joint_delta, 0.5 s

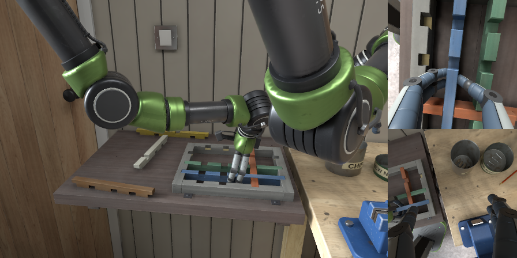R joints 6 29 82 47 -112 71, 663 -186 213, 29 14 -95, 41 -91 -1, 126, tips 0 -75 146, 12 74 147, -12 74 147. L joints -30 20 66 143 81 64, 538 41 23, -18 13 -98, 82 57 -7, 13, tips 0 15 144, 12 -15 146, -12 -15 145. Torso joints 762. Base. Camera -79 -365 464, 69 63 -37, 67 -74 -1

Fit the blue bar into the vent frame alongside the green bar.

R500500502500499501500 L501495525504516487505t500503500i500498500m500498500 B500500500
